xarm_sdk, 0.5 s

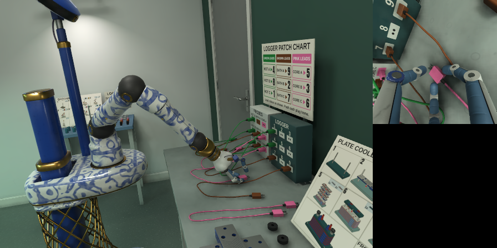R 616 -203 20, 69 2 -72, -72 -2 -69, 38, tips 0 -28 147, 24 12 146, -24 11 146. Base. Camera 257 -1191 547, 14 95 -26, 98 -18 -10
arm.set_servo_cartesian([615.6, -202.8, 20.3, -136.2, 0.1, -88.4])
arm.set_gripper_position(226)
arm.move_thumb(0.0, -27.7, 146.8)
arm.move_index(23.8, 11.5, 145.7)
arm.move_middle(-23.8, 11.5, 145.9)
base.move(0.0, 0.0, 0.0)

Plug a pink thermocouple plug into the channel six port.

arm.set_servo_cartesian([617.1, -202.5, 17.2, -136.2, 0.1, -88.5])
arm.set_gripper_position(72)
arm.move_thumb(0.0, -13.4, 146.8)
arm.move_index(12.1, 6.7, 146.8)
arm.move_middle(-12.8, 7.5, 146.1)
base.move(0.3, -0.1, 0.0)
